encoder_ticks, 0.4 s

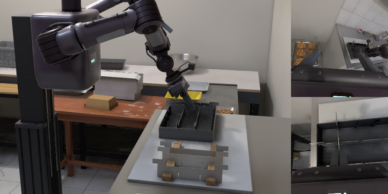R joints 110 -11 -116 91 -68 -14 15, 499 101 54, 55 -2 -84, -4 -100 0, 1. L joints 91 131 -63 113 -61 50 -86, 339 482 323, 73 -47 -50, -31 -87 38, 110. Torso joints 749. Base. Camera 561 -1433 554, -15 95 -29, 99 16 0
3295,1918,730,3079,1272,1893,2213,1,3086,3535,1330,3339,1352,2615,1068,110,749,0,0,2048

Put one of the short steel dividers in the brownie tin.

3283,1913,719,3072,1280,1884,2212,0,3086,3535,1330,3339,1352,2615,1068,110,749,0,0,2048
